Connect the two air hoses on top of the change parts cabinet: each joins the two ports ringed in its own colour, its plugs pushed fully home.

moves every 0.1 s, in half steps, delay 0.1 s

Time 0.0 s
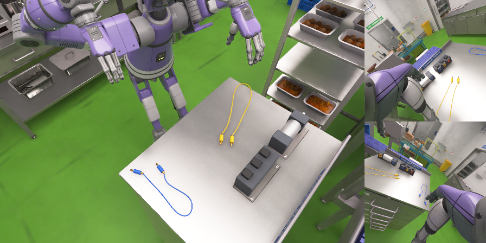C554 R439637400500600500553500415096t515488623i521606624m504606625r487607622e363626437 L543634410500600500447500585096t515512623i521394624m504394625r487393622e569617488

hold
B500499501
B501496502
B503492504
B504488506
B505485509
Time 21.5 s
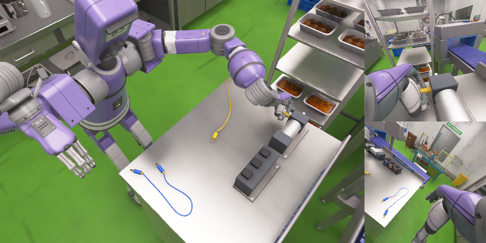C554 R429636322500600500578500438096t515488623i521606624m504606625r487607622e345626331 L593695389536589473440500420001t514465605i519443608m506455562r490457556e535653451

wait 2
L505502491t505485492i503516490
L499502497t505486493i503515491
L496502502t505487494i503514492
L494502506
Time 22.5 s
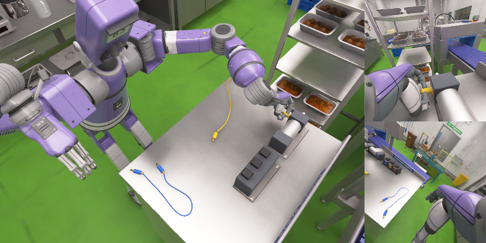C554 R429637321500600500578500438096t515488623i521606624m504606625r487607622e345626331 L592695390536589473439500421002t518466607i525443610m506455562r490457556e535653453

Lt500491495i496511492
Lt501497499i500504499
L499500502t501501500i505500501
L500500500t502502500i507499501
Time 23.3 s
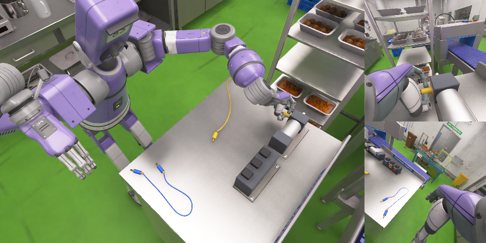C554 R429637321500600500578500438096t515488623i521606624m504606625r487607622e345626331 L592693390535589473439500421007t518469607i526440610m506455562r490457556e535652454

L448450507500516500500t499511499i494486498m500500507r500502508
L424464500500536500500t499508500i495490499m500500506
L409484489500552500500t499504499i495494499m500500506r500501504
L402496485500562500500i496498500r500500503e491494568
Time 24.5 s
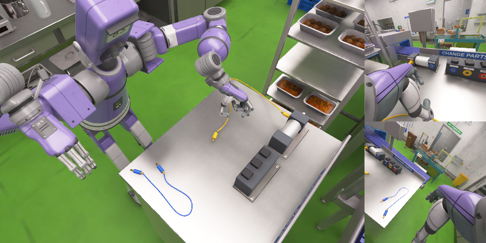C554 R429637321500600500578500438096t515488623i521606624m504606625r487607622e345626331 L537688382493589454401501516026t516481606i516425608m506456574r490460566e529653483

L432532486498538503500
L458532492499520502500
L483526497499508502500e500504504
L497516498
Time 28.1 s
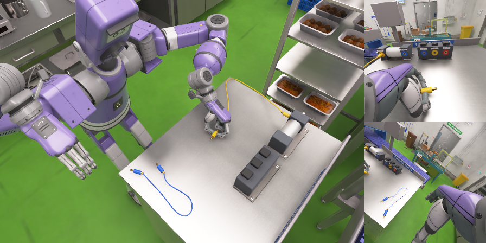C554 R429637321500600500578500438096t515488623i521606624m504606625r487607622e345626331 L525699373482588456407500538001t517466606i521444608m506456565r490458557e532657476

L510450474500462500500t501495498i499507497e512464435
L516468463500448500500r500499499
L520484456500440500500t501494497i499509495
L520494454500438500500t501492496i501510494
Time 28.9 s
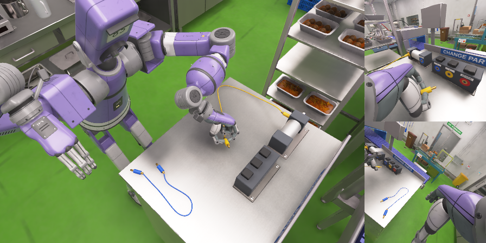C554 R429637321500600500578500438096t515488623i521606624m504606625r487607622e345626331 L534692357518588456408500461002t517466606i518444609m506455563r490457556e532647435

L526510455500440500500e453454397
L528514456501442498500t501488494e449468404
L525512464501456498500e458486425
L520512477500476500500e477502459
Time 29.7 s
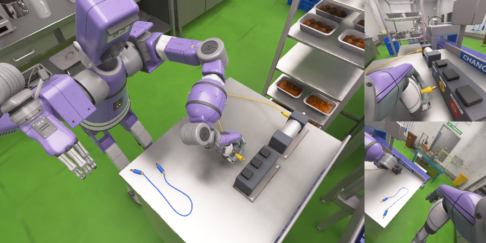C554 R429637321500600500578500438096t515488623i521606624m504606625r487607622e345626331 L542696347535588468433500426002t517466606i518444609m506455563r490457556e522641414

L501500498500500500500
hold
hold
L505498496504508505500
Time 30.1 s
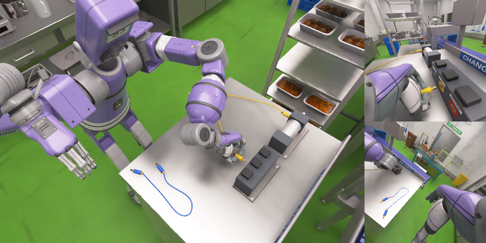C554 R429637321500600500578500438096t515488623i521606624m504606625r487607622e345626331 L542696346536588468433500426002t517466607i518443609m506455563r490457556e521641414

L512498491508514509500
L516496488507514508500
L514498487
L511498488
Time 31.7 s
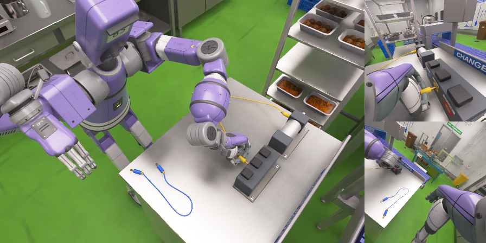C554 R429637321500600500578500438096t515488623i521606624m504606625r487607622e345626331 L544695344529591469427500431002t516466606i518444609m506455563r490457556e522641414

Lt500495497i501507496
L496500502
hold
hold
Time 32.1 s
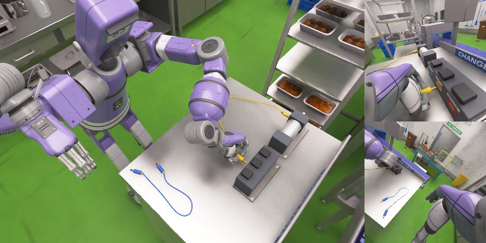C554 R429637321500600500578500438096t515488623i521606624m504606625r487607622e345626331 L543695346528591470427500431002t516466606i518443609m506455563r490457556e522641415

L501498498506496506500
L505498496510492510500
L506498494512488511500
L505500491510490510500
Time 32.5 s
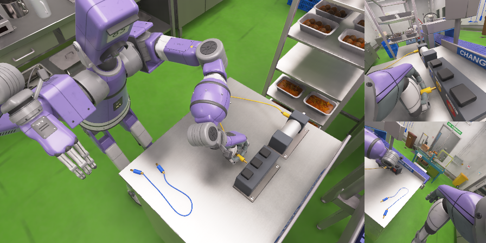C554 R429637321500600500578500438096t515488623i521606624m504606625r487607622e345626331 L543695345525594476431500428002t516466606i518443609m506455563r490457556e520641412

L505498491506494506500
L506500494
L505500496
hold
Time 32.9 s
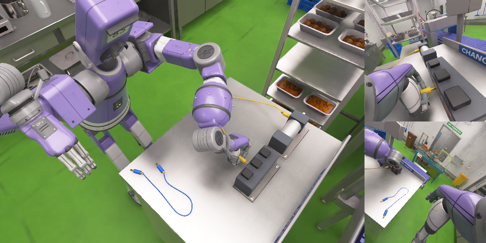C554 R429637321500600500578500438096t515488623i521606624m504606625r487607622e345626331 L544695344523595479433500426002t516466606i518443609m506455563r490457556e518642409

hold
hold
L504500498t501493496i502509495
L507500492i502510495
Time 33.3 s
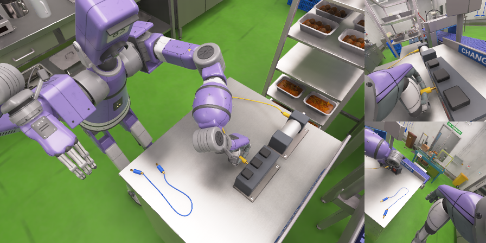C554 R429637321500600500578500438096t515488623i521606624m504606625r487607622e345626331 L545695344523595479433500426002t516466606i518443609m506455563r490457556e518642409

L507500488
L508500486t501492495i502511494
L511500485t501490495i502512493
L508500486t501488494i503514492
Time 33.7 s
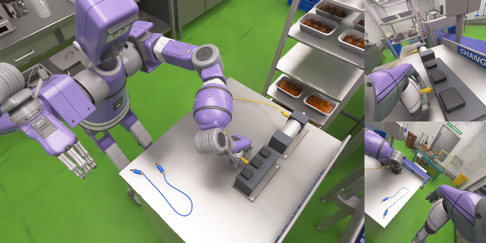C554 R429637322500600500578500438096t515488623i521606624m504606625r487607622e345626331 L546695342523595479433500426002t515466606i518443609m506455563r490457556e517643407

L507500488t502487493i503516491
Lt504486492i504517489
Lt504484491i504518488
L505502491
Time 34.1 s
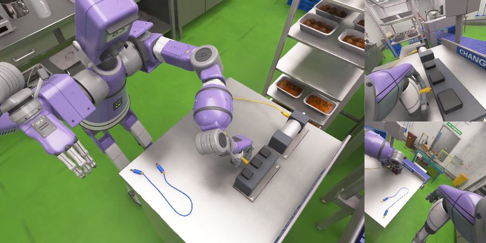C554 R429637322500600500578500438096t515488623i521606624m504606625r487607622e345626331 L546695342523595479433500426001t514465606i518443609m506455563r490457556e517643407

hold
hold
L507502488t505483490i505520487
L510502487
L511502485i505520486
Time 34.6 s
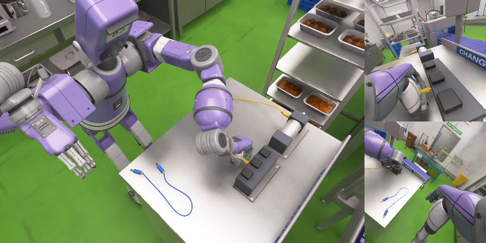C554 R429636322500600500578500438096t515488623i521606624m504606625r487607622e345626331 L546695341523595479433500426001t514465606i518443609m506455563r490457556e516643406

L510502487
hold
L509504489
hold
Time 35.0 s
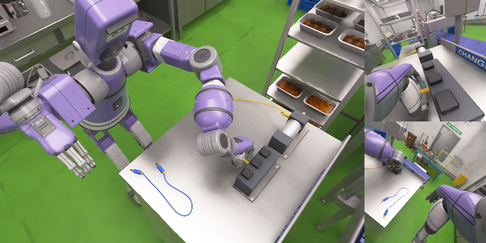C554 R429636322500600500578500438096t515488623i521606624m504606625r487607622e345626331 L547695341523595479433500426001t514465605i518443609m506455563r490457556e516643406

hold
L504502493t505485491i504518488
L501502498t505486493i504517490
L500502500t504487493i503516490
L498502503t504488494i503515491
Lt503489494i503514492
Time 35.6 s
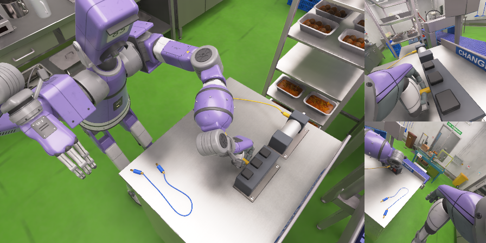C554 R429637321500600500578500438096t515488623i521606624m504606625r487607622e345626331 L547695341523595479433500426001t516465606i519443609m506455563r490457556e517643407

hold
Lt502490495i502512493
Lt501494497i502509496
Lt501497498i501505497
Lt500499499i500502499
Lt500501500i499500500
Li500499500
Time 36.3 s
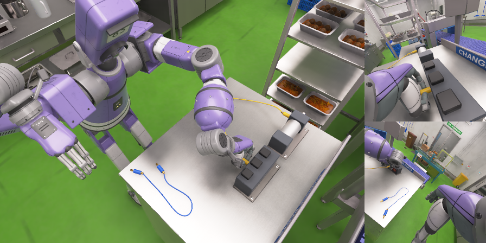C554 R429637321500600500578500438096t515488623i521606624m504606625r487607622e345626331 L547695341523595479433500426003t516467606i518442609m506455563r490457556e517643407

Lt500502500i500499500
Lt500503500i500498499
Lt500506500i499493499m500500502r500501502
Lt499512500i498487498m500501506r500501505
Lt499512500i498485499m500502507r500503507
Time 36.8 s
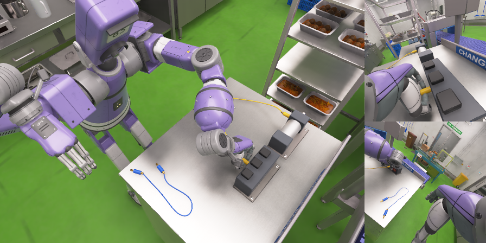C554 R429637321500600500578500438096t515488623i521606624m504606625r487607622e345626331 L547695342523595479433500426013t516473606i517435608m506456565r490458558e517643407

Lt500509501m500501507r500502507
Lt500503500i499495500m500500506r500501505
Li500499500r500500503
Lr500500502
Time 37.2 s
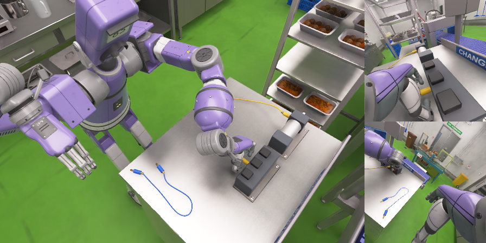C554 R429637321500600500578500438096t515488623i521606624m504606625r487607622e345626331 L547695342523595479433500426026t516481606i516425607m506456573r490460565e517643407

Lm500500501
L500498500
L496486502496500502500
L491470508493498508500
L474456517489490512500
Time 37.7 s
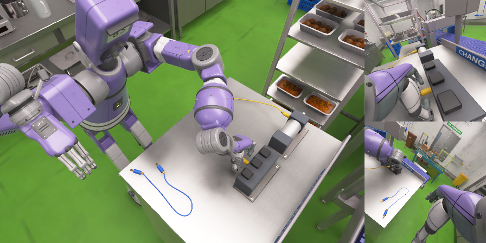C554 R429637321500600500578500438096t515488623i521606624m504606625r487607622e345626331 L546692342521595477433497426026t516481606i516425607m506457574r490460566e518641409

L459452523488478516500e501456519
Re500500500 L448468518490460517500e481450501
L447486516492448518500e472460481
L447496511493442517500e473474480
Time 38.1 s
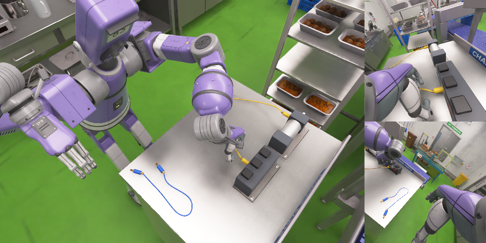C554 R429637321500600500578500438096t515488623i521606624m504606625r487607622e345626331 L536685346516595474455483412026t516481606i516425608m506457574r490460566e515633410

L452498512494440515500e476482482
L452498512495440513500e483492486
L452500512494440510500
L452500512493438508500
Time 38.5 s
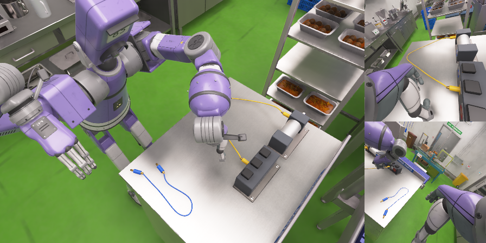C554 R429637321500600500578500438096t515488623i521606624m504606625r487607622e345626331 L525685348519595476497476403026t516481606i516425608m506457574r490460566e512630407

L452500512493440508500
L452498512494440506500
L451500509496438502500
L450500506497438501500
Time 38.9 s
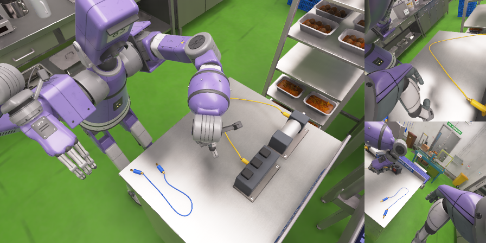C554 R429637321500600500578500438096t515488623i521606624m504606625r487607622e345626331 L516685351525595482539473412026t516481606i516425608m506457574r490460566e512631407

L449500505500436500500
L451500504503436499500
L451502502505436499500e491492495
L451504497507436500500
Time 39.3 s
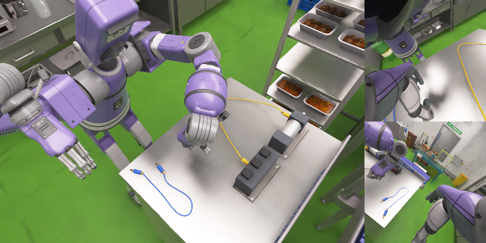C554 R429637321500600500578500438096t515488623i521606624m504606625r487607622e345626331 L505685352531595496574473438026t516481606i516425608m506457574r490460566e512630407

L451504493509434501500
L453506489511436502500
L455506486512436503500
L458508481515436506500
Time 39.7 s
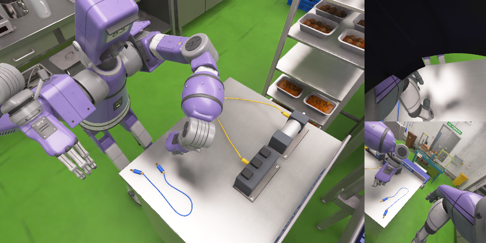C554 R429637321500600500578500438096t515488623i521606624m504606625r487607622e345626331 L495686350528594517594477476026t516481606i516425608m506457574r490460566e510631404

L461510475516434509500
L467512469515434511500
L471512467514434512500
L474512464513436517500
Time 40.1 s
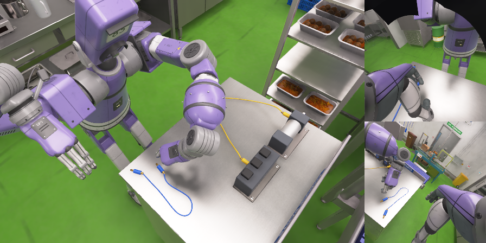C554 R429637321500600500578500438096t515488623i521606624m504606625r487607622e345626331 L487688345508593536597484519026t516481606i516425608m506457574r490460566e509635401

L475516463511436520500
L475524460509444521500
L474532462505452524500
L483532474499468518500
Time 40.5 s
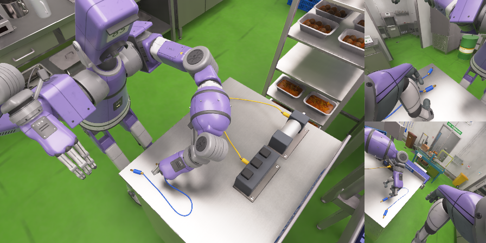C554 R429637321500600500578500438096t515488623i521606624m504606625r487607622e345626331 L481693337478589540583495556026t516481606i516425608m506457574r490460566e511641401

L494526490497486510500
L498516499497496505500
L497508501
L500502500
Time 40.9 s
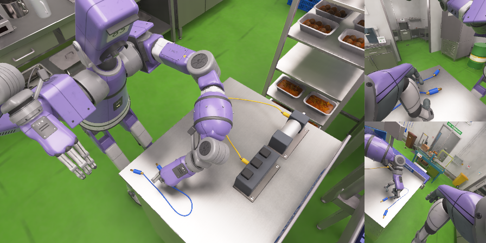C554 R429637321500600500578500438096t515488623i521606624m504606625r487607622e345626331 L479696336471588537579500561026t516481606i516425608m506457574r490460566e514644403

hold
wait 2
L489508507t501495500i501505500
L478516515
L477524517t501496500
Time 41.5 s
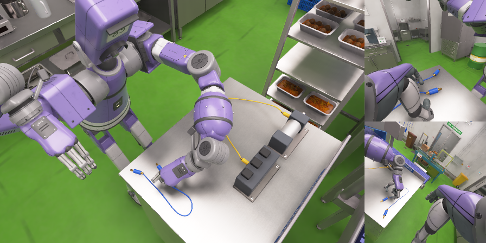C554 R429637321500600500578500438096t515488623i521606624m504606625r487607622e345626331 L478697337471588537579500561023t516479606i517427608m506457574r490460566e515644404

L480528514i500505500
L489528507i500505500
L496522502t500498500i500505500
L500514500t500497500i500505500
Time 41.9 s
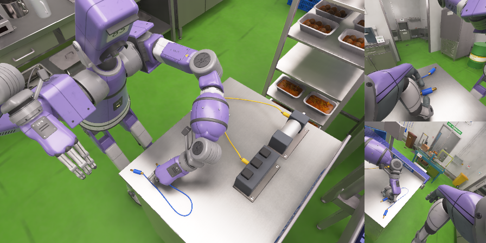C554 R429637321500600500578500438096t515488623i521606624m504606625r487607622e345626331 L475703339471588537579500561017t517476606i517433608m506457574r490460566e516646405

Lt500496500i500505500
Lt500496500i501505500
Lt500496500i501505500
Lt500496500i501505500
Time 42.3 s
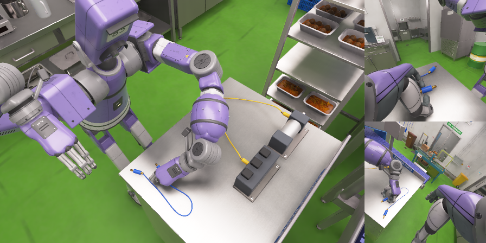C554 R429637321500600500578500438096t515488623i521606624m504606625r487607622e345626331 L475703339471588537579500561010t518473606i518439607m506457574r490460566e516646405

Lt499496501i500504501
Lt499496501i500504501
Lt499496500i500504500
Lt499498499i500503499
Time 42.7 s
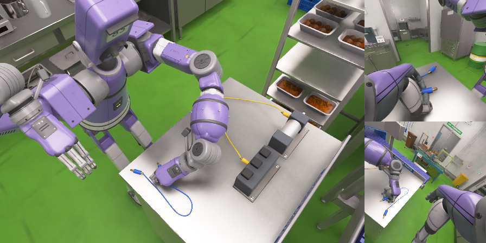C554 R429637321500600500578500438096t515488623i521606624m504606625r487607622e345626331 L475703339471588537579500561004t518469607i519443608m506457574r490460566e516646405

Lt500493497i501507496m500500497r500500498
Lt501488495i503511494r500500497
Lt501488494i503512493m500500497
L500502500m500500497r500500497
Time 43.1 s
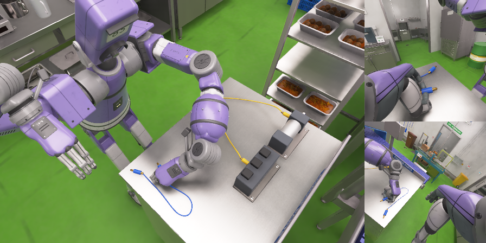C554 R429637321500600500578500438096t515488623i521606624m504606625r487607622e345626331 L475703339471588537579500561002t518467606i522444608m506457571r490460564e516646405

L500490500502500497500m500500497r500500497
L502470501504500493500m500500497
L514448508507500488500t500491495i502510495m500500497r500500497
L533438519511500485500t500494497i502507497m500500497
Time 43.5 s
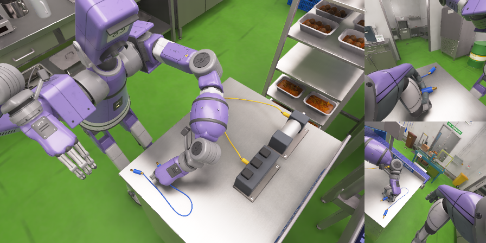C554 R429637321500600500578500438096t515488623i521606624m504606625r487607622e345626331 L475699339474588539579496561002t518466606i519444608m507456568r490460561e515641405

L562450533512502484500t500496498i501506498m500500497r500499497
L585470544513508482500t500495498i501507497m500500497
L582484545507528483500t500494496i501509495m500499498r500499498
L568488539502550485500t500492496i502510494m500499498r500499498
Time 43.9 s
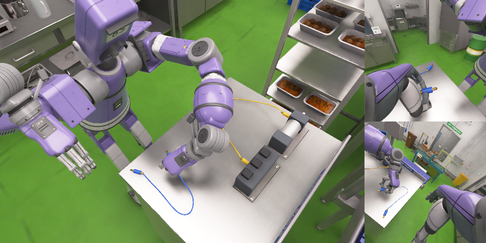C554 R429637321500600500578500438096t515488623i521606624m504606625r487607622e345626331 L489691347486587547580482557002t518467607i518443609m507456564r490459557e515635408

L551492532498562487500t500491495i502511494m500499499
L542494527496568491500t501490494i502512493r500499499
L541496526495570493500t501489494
L539496525494568494500r500499500
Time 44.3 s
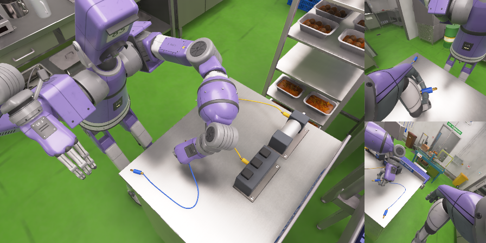C554 R429637321500600500578500438096t515488623i521606624m504606625r487607622e345626331 L501689353514589544595476519002t518466606i518444608m507455563r490458556e513635405

L542496524493568496500
L543496525493568496500t501492496i502509495
L543498525495568497500t501494497i502508496
L543498525496568500500t500495497i501507496
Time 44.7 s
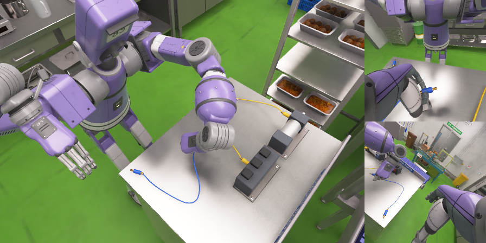C554 R429637321500600500578500438096t515488623i521606624m504606625r487607622e345626331 L511688358534590528593473474002t518466607i519444608m507455563r490457556e513633407

L543500525499566502500
L546500524499566502500e510484522
L547500522499564502500
L549500523502564501500
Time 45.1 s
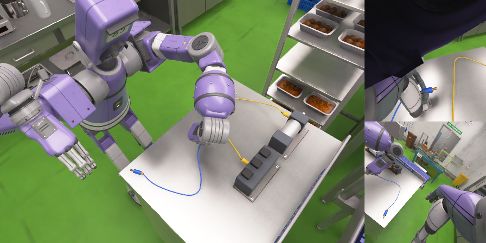C554 R429637321500600500578500438096t515488623i521606624m504606625r487607622e345626331 L520688362542590508571473435002t518466607i518443608m507455563r490457556e516631412

L547502522504564500500
L548502521504564500500t500496498
L547504518504564500500e511480534
L549504519505564499500e506472534
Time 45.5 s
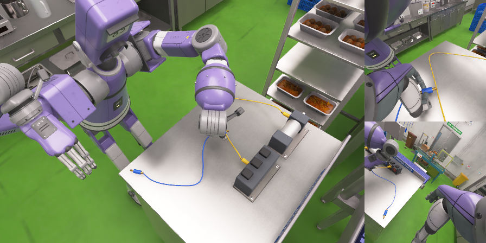C554 R429637321500600500578500438096t515488623i521606624m504606625r487607622e345626331 L530689366541591490534475409003t518467607i518443608m507455563r490457556e519629418

L549504519507564495500t500495497e510480538
L551504520508564493500t501493496i502508495e515486543
L549506519508562493500t500495497i501507496
L550504517507562492500
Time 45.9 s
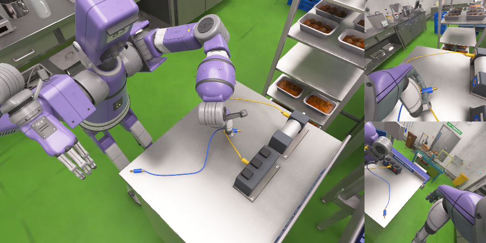C554 R429637321500600500578500438096t515488623i521606624m504606625r487607622e345626331 L540690370536590477489480403003t518467607i519444608m507455563r490457556e522625427

L547506518506564490500
L550506517505564487500
L555506518505562487500
L562510517506558485500t501493497i502508496
